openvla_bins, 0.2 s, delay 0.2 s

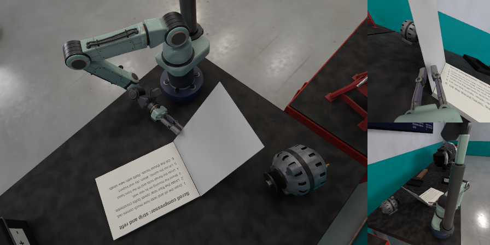R -20 23 803, 74 63 -24, -55 36 -75, 12. Camera 801, -8 -43 -90

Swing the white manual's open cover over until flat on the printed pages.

124 129 120 146 142 124 32
